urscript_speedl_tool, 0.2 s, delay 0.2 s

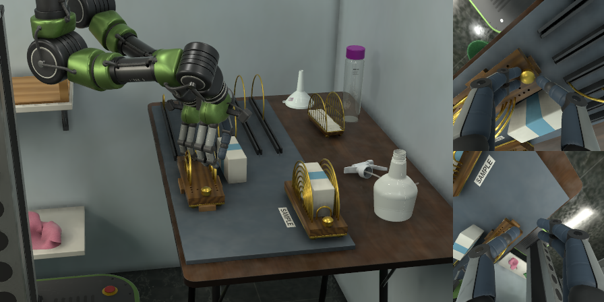R -18 700 1458, 0 100 0, -50 0 -86, 28, tips 0 -23 145, 12 22 146, -12 22 146. L -75 825 1753, -1 100 0, 50 0 86, 24, tips 0 21 145, 12 -20 147, -12 -20 147. Base. Camera 888, 0 43 90, 100 -1 0

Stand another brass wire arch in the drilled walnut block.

speedl(in_tool([0.000, 0.000, 0.000, 0.00, 0.00, 0.00]), a=5) # right
rq_move(198) # right
set_thumb([0.000, 0.000, 0.000]) # right
set_index([0.000, 0.000, 0.000]) # right
set_middle([0.000, 0.000, 0.000]) # right
speedl(in_tool([0.055, 0.073, -0.109, 0.12, -0.02, -0.69]), a=5) # left
rq_move(250) # left
set_thumb([0.000, -0.056, -0.020]) # left
set_index([0.000, 0.047, -0.017]) # left
set_middle([0.000, 0.048, -0.015]) # left
set_base([0.000, 0.000, 0.00])
